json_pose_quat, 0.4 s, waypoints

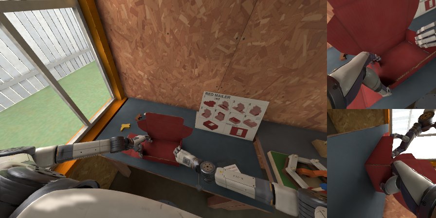R 434 -3 36, 70 18 -69, -15 98 11, 4, tips 7 40 121, 23 58 126, 4 61 123, -12 61 121, -29 59 110. L 391 218 60, -5 -35 -93, -99 13 0, 96, tips 15 10 122, 21 -105 125, 4 -107 125, -14 -106 122, -28 -104 103. Camera 122 22 749, 67 20 -72, 28 -96 0
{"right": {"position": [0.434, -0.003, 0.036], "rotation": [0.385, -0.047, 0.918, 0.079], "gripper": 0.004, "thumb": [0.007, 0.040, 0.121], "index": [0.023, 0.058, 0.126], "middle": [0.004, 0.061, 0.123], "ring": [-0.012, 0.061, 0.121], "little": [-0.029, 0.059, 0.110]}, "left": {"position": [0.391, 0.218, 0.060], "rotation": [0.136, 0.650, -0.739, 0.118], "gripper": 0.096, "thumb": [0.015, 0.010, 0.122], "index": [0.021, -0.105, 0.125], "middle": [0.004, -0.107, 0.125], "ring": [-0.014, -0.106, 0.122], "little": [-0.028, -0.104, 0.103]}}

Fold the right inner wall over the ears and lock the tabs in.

{"right": {"position": [0.440, -0.001, 0.011], "rotation": [0.364, -0.068, 0.925, 0.083], "gripper": 0.000, "thumb": [0.009, 0.040, 0.121], "index": [0.023, 0.060, 0.126], "middle": [0.004, 0.059, 0.123], "ring": [-0.012, 0.062, 0.121], "little": [-0.028, 0.061, 0.109]}, "left": {"position": [0.390, 0.215, 0.057], "rotation": [0.150, 0.640, -0.745, 0.117], "gripper": 0.086, "thumb": [0.012, 0.008, 0.122], "middle": [-0.001, -0.075, 0.125], "ring": [0.008, -0.126, 0.109], "little": [-0.028, -0.105, 0.102]}}
